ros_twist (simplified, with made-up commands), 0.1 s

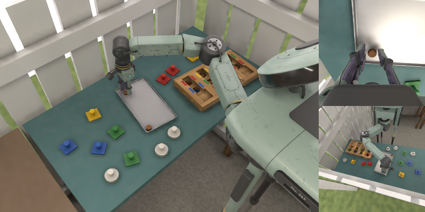R 770 156 33, 1 0 -100, -100 2 -1, 32. Base. Camera -24 569 996, 50 -38 -78, -61 -80 0

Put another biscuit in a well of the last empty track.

twist: {linear: {x: 0.000, y: -0.001, z: -0.013}, angular: {x: 0.00, y: 0.00, z: 0.00}}
gripper: {position: 0.022}
cmd_vel: {linear: {x: 0.000, y: 0.000}, angular: {z: 0.00}}
